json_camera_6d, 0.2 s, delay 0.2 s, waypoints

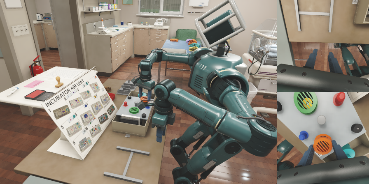R 40 35 1089, -1 89 45, -78 -29 56, 53. L 91 177 711, -1 89 46, 42 -41 81, 33. Base. Camera 630, 2 -89 -45
{"right": {"position": [0.040, 0.035, 1.089], "rotation": [-0.629, 0.344, -0.697, -0.777, -0.294, 0.556], "gripper": 0.053}, "left": {"position": [0.091, 0.177, 0.711], "rotation": [-0.907, -0.200, 0.370, 0.420, -0.413, 0.808], "gripper": 0.033}, "base": [0.000, 0.000, 0.000]}

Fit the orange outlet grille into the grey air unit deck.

{"right": {"position": [0.038, 0.044, 1.094], "rotation": [-0.634, 0.335, -0.697, -0.773, -0.296, 0.561], "gripper": 0.043}, "left": {"position": [0.091, 0.177, 0.711], "rotation": [-0.907, -0.200, 0.370, 0.420, -0.413, 0.808], "gripper": 0.033}, "base": [0.000, 0.000, 0.000]}
